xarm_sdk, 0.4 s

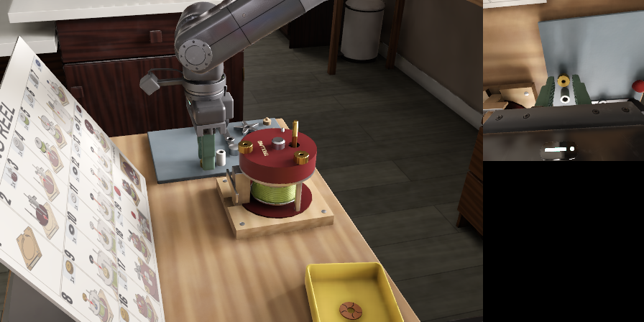R 703 47 26, 0 0 -100, 44 -90 0, 29. Camera 480 811 515, 17 -83 -53, -98 -21 1
arm.set_servo_cartesian([702.6, 46.7, 26.1, 180.0, 0.0, 26.0])
arm.set_gripper_position(226)

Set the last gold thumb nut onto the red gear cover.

arm.set_servo_cartesian([702.9, 47.1, 21.2, 180.0, 0.0, 26.0])
arm.set_gripper_position(2)
